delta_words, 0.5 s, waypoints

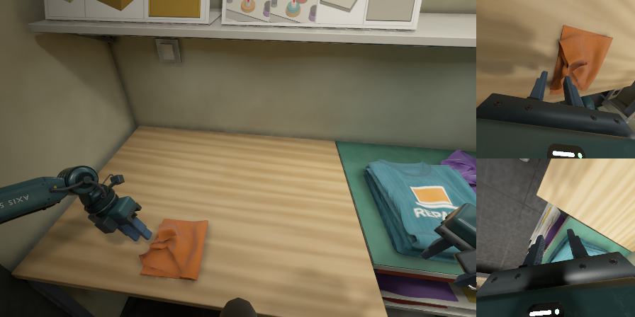R 358 400 189, 0 99 17, -58 -13 80, 45. L -254 545 338, 43 90 -6, 89 -43 -16, 32. Base. Head 0 40. Camera 1393, 0 64 77, 100 0 0

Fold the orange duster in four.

R right 1 near 1 tipaway 0 L left 14 up 42 away 4 tipaway 1 cw 2 tipleft 5 B500500500 E500500
